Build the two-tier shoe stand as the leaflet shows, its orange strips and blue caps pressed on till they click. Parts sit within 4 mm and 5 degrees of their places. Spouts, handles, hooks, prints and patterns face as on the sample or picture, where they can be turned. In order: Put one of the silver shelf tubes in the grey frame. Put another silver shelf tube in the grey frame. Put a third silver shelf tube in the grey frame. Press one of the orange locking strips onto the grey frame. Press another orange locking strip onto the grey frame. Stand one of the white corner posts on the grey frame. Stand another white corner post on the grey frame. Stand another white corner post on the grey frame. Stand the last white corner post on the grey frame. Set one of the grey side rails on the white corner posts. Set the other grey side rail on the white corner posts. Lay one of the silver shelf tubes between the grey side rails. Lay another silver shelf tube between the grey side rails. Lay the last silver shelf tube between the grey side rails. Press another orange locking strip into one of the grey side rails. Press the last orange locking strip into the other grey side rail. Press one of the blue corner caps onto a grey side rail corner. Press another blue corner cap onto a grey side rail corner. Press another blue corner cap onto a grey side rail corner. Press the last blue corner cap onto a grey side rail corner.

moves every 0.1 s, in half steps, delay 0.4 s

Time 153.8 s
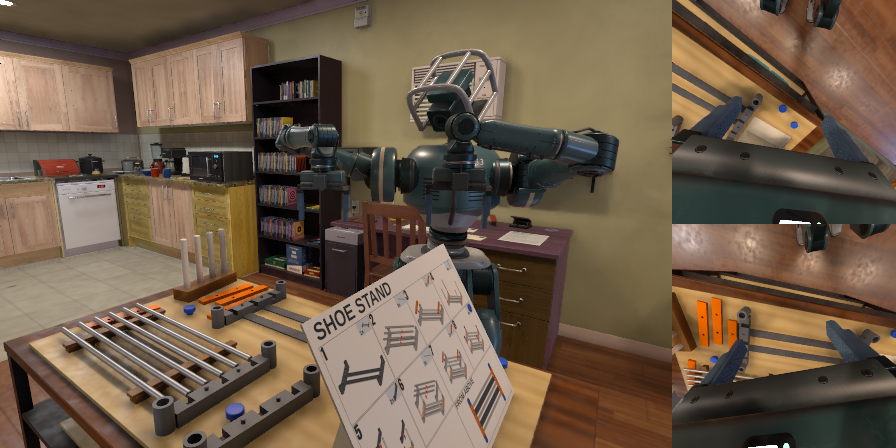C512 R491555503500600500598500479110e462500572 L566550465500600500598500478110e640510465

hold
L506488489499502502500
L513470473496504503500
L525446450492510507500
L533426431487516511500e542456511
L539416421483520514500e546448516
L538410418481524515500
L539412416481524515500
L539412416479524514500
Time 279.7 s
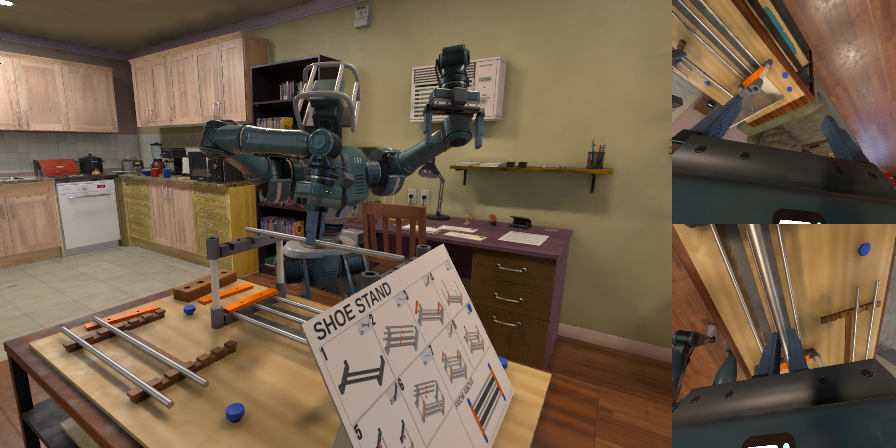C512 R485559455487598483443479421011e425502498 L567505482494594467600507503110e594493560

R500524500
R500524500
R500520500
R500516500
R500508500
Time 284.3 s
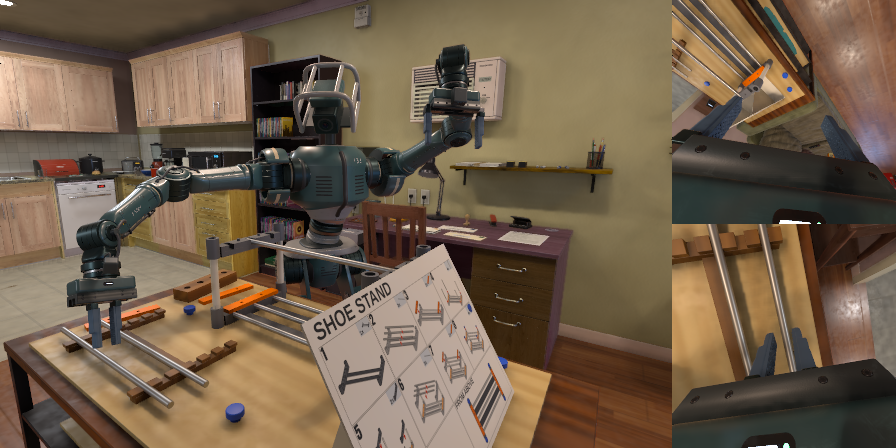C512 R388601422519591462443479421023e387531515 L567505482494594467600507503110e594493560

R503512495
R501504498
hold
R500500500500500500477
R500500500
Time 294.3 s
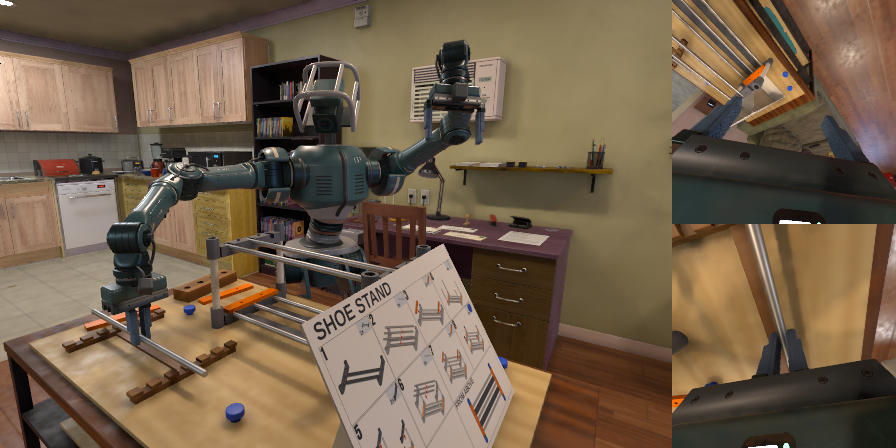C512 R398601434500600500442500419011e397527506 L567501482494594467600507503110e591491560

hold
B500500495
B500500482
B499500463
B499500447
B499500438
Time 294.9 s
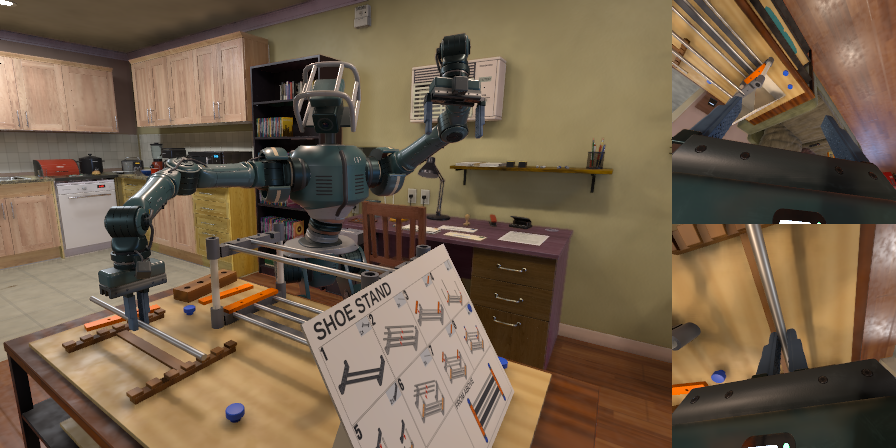C512 R398596434500600500442500419011e396525507 L567499482494594467600507503110e590490559

B499500438
B499500445
B499500460
B499500479
L503500499
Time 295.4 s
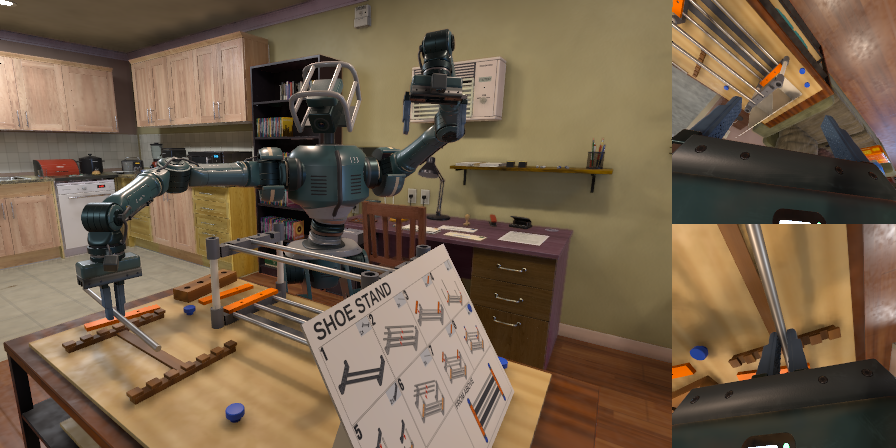C512 R372596451500600500429500429011e380525527 L547499472489594468599507487110e581490542

hold
hold
R500500500
hold
hold
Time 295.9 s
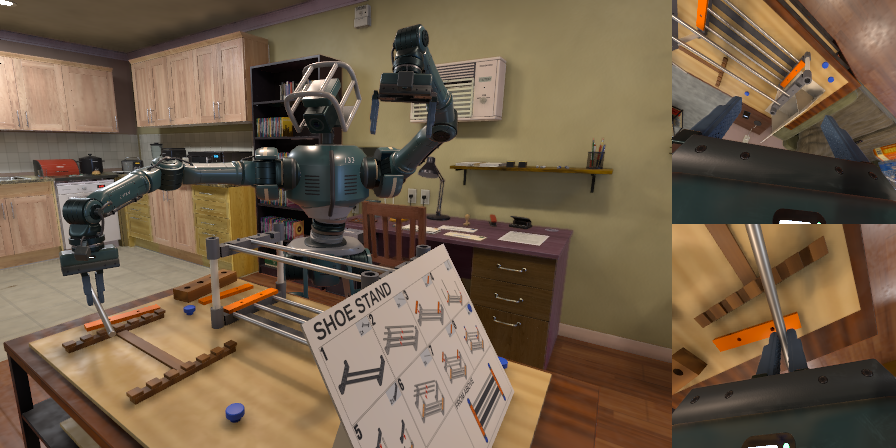C512 R357596464500600500423500437011e375525536 L534499467486594469597507477110e576490536

R500474500
R500446500500498500500
R502412501
R506390501500496500500
R518380501500496500500
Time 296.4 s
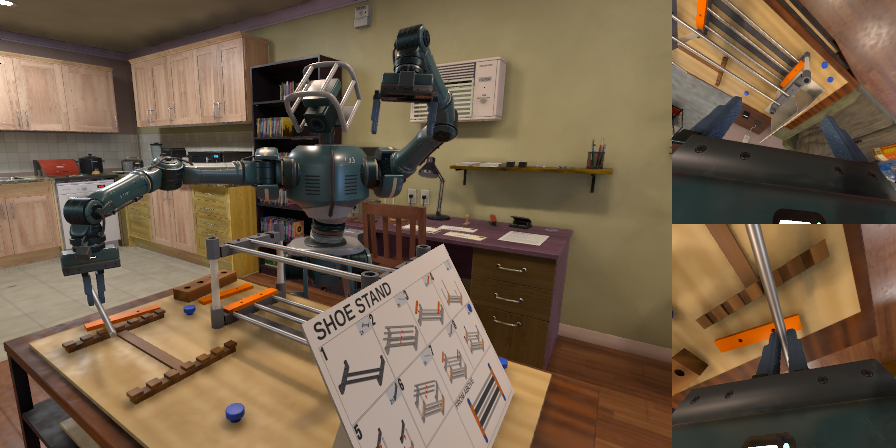C512 R358595464500600500423500437011e374524536 L534499467486594469597507477110e576490536

R531382501500496500500
R556396501502496501500
R579414502502494501500
R599434502501494498500e508468502
R610452503501494498500e510470499
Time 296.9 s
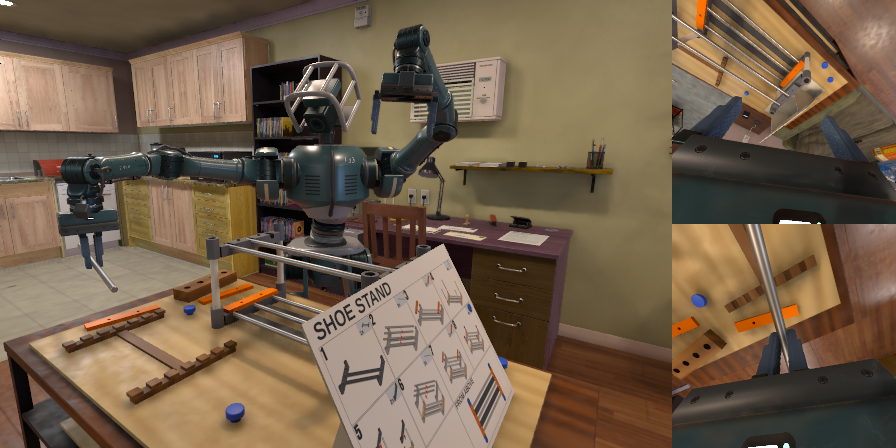C512 R361568464499600500425499434011e374516539 L534499467486594469597507477110e576490536

R616468504501494498500
R622476503500492500500
R622484503500492500500
R622488503501494498500
R622492505501494498500e533478473
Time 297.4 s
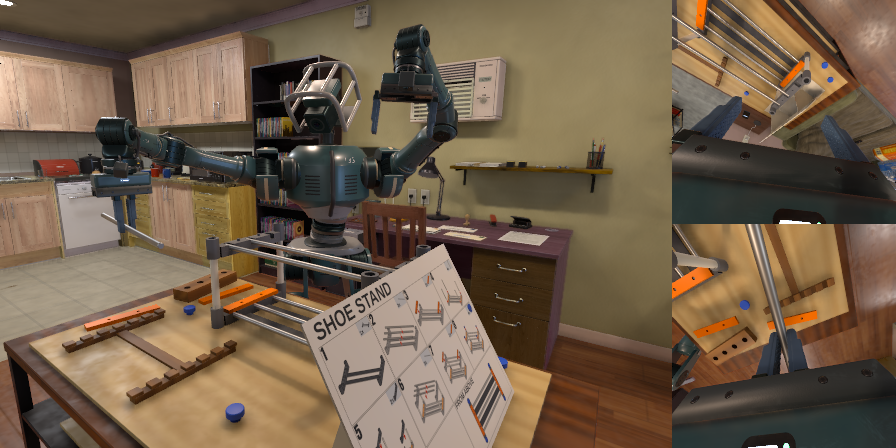C512 R386552465499600500428499431011e376508538 L534499467486594469597507477110e576490536

R622492505500494500500e539474471
R623494504500492500500e545474468
R623496504499492497500
R624498502499494497500
R623500504500494500500
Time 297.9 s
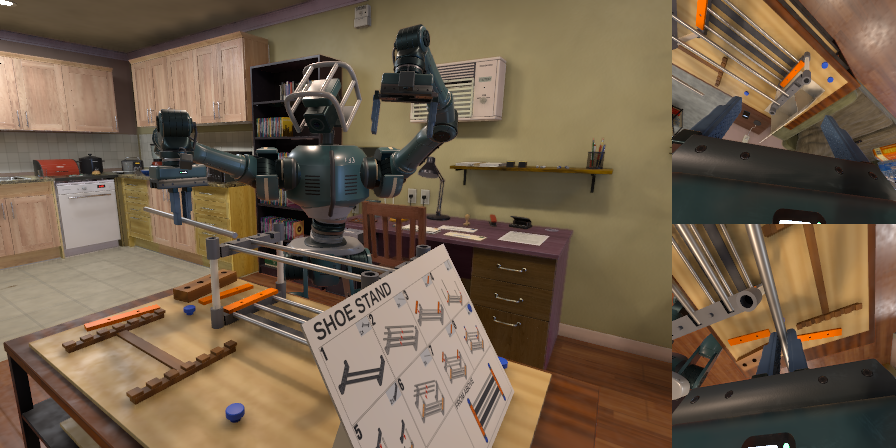C512 R418549466498600500432499427011e383503532 L534499467486594469597507477110e576490536

R622500503500494500500
R621502504501494498500
R621502504501496498500
R621504504500496500500e585486469
R622508503498494499500e593488471
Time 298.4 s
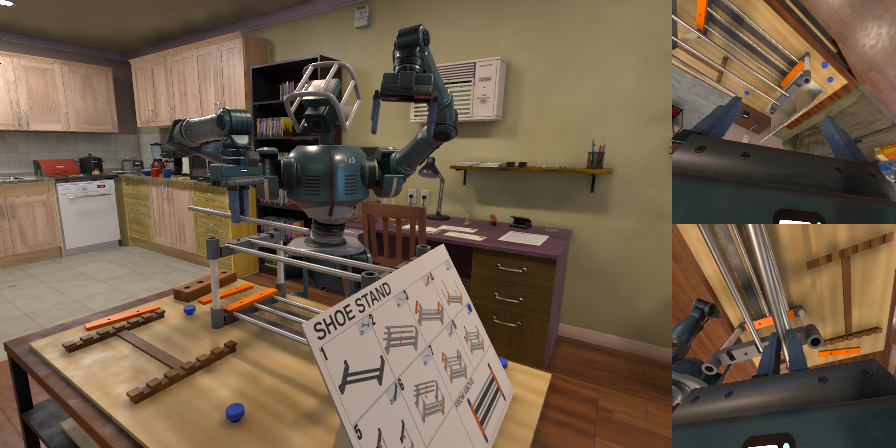C512 R450548467499600500437499423011e399498522 L534499467486594469597507477110e576490536

R622512503
R614526503
R598540504500498500500
R561548501
R528544499
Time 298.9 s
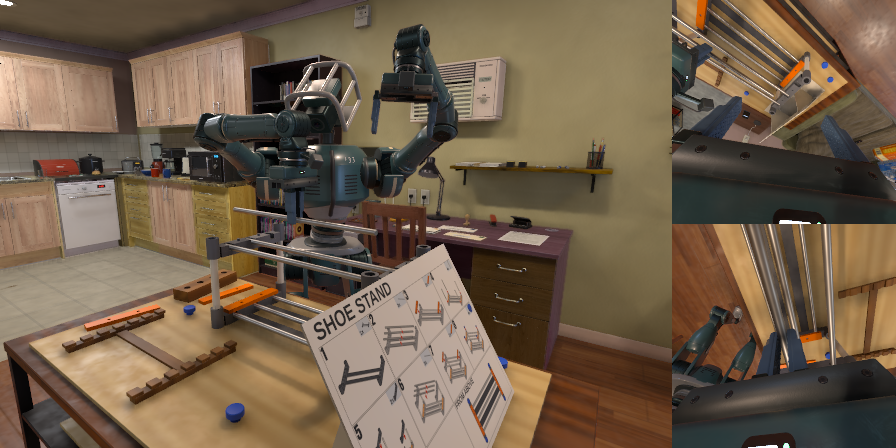C512 R481550468499600500440499420011e421496514 L534499467486594469597507478110e576490536

R504526500
R500510500
hold
hold
R498508499
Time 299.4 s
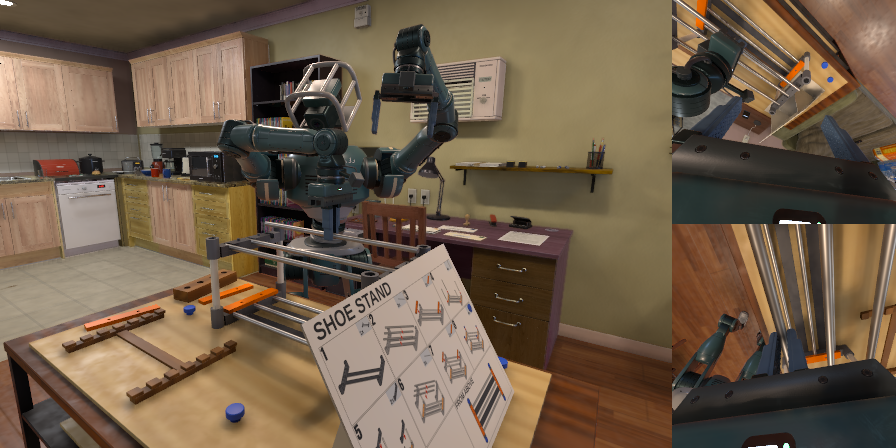C512 R495560469499600500441499419011e433501510 L534499467486594469597507477110e576490536

R498518499
R500524500
R500524500
R500520500
R500516500
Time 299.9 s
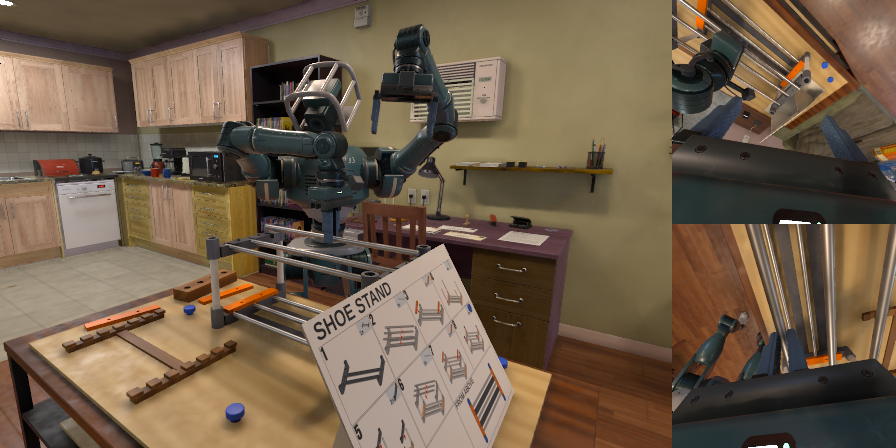C512 R495562469499600500441499419011e433502510 L534499467486594469597507477110e576490536

R500510500
hold
hold
R500500500500500500512
hold
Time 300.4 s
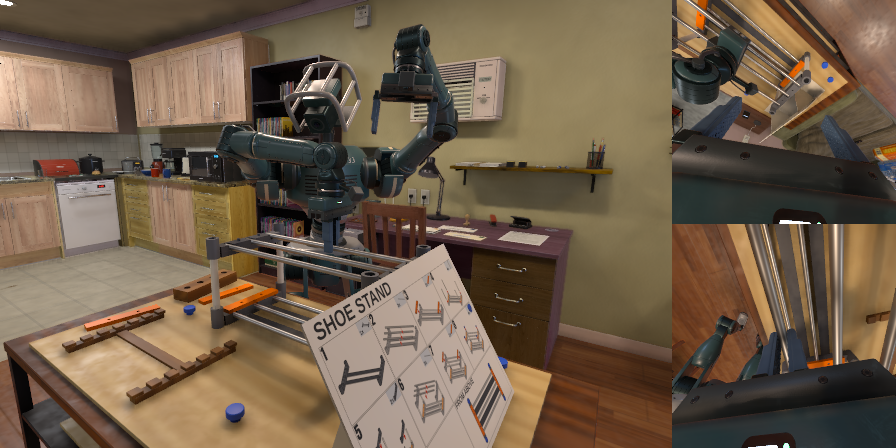C512 R495567469499600499441499419011e433504509 L534499467486594469597507477110e576490536

hold
hold
R500498500
R500486500
R500474500500500500517
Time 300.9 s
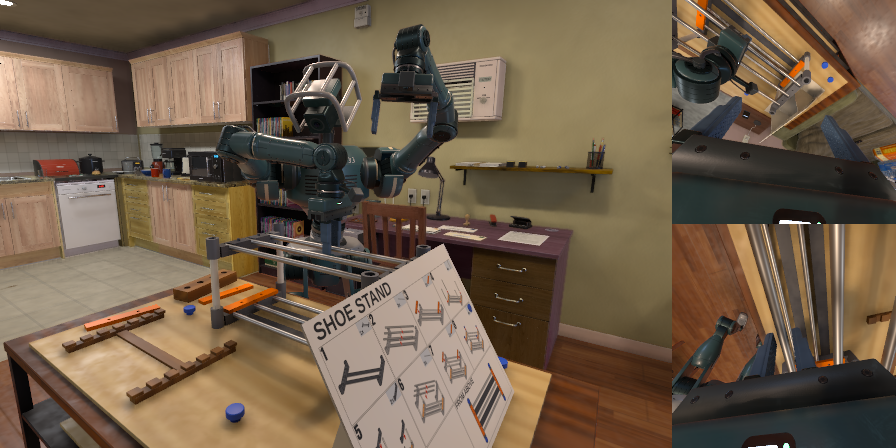C512 R495567469499600499441499419023e433504509 L534499467486594469597507477110e576490536

R500462500
R496456503500498500500
R480444512501492498500
R457440524505482496500
R426454539507472492500
R401478553509466491500e385492531
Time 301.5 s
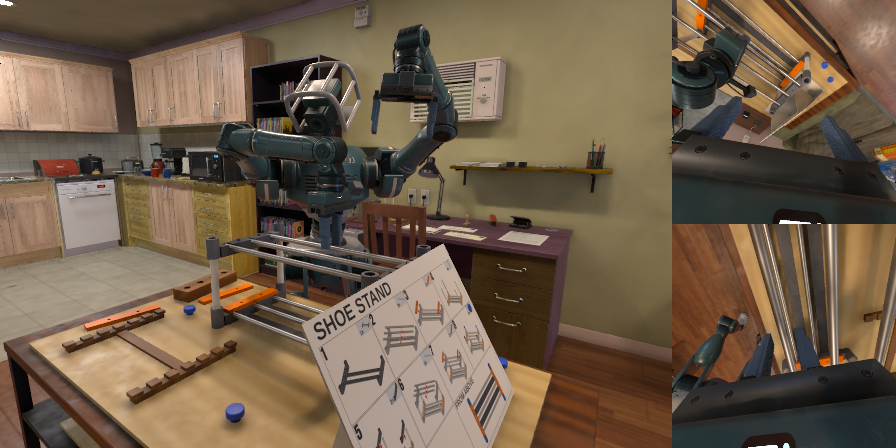C512 R495561469499600499441499419039e433501510 L534499467486594469597507477110e576490536

R389494560509460491500
R389500562508456489500
R391504561508452486500
R391508561509452484500
R392512560509450484500
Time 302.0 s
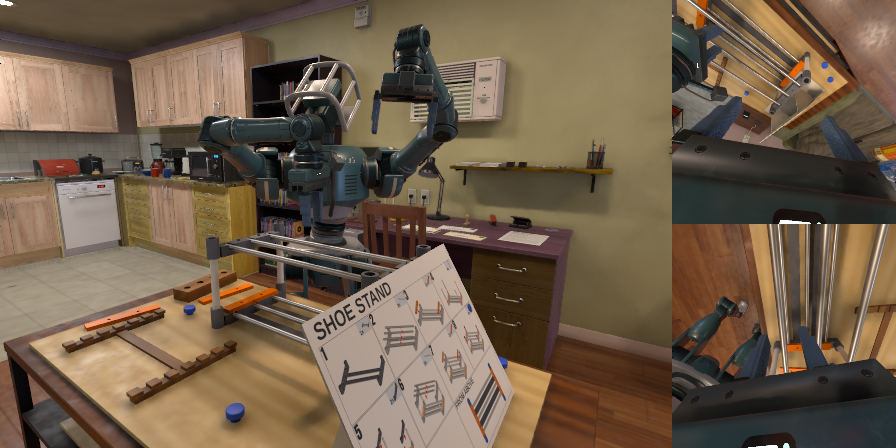C512 R479550478504600505459506409040e410498516 L534499467486594469597507477110e576490536

R394516561507448483500e408544568
R397520560506448481500e416546575
R399526556506450481500e426548578
R400540555504452480500e432556583
R408554552503452479500e445556579
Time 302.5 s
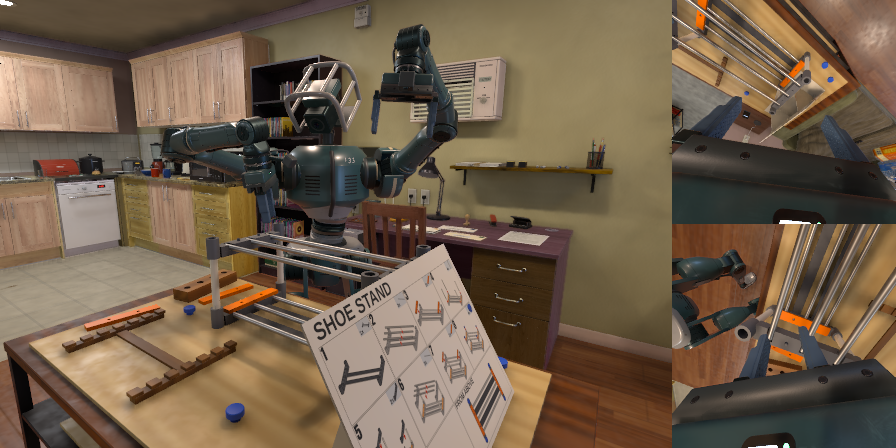C512 R451552493513598515502515401040e381508532 L534499467486594469597507477110e576490536

R423578545503454479500e459548571
R440598535503456479500
R462612523500460479500
R479620514500464479500
R490624506498470483500
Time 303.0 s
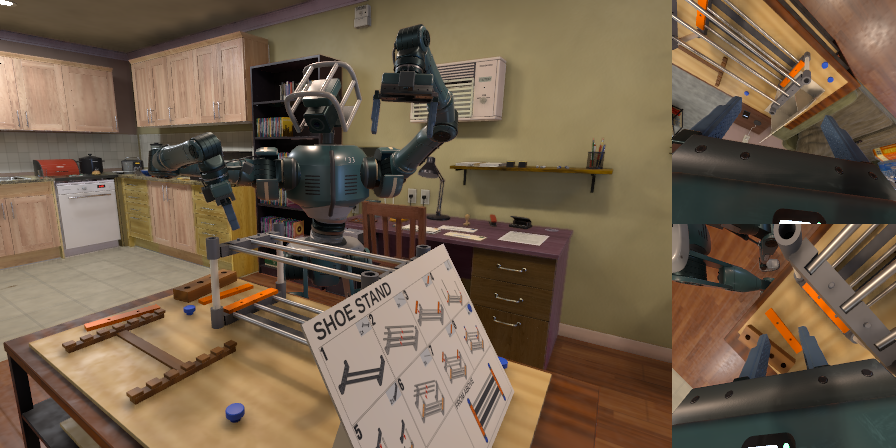C512 R426562508523594526547513413040e365521552 L534499467486594469597507477110e576490536

R495620502499476486500
R499596502498486492500
R500564500
R500530500
R500510500
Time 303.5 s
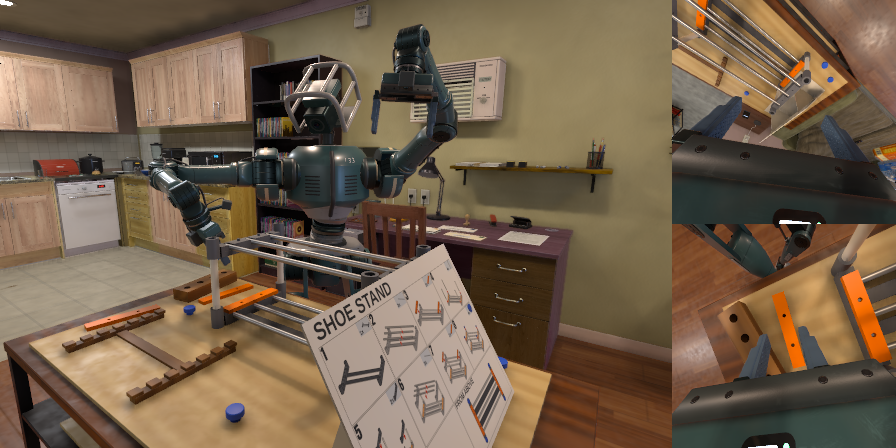C512 R419592512530589535573503432040e364529555 L534499467486594469597507477110e575490536

hold
hold
R504510505
R509520509
R509526512
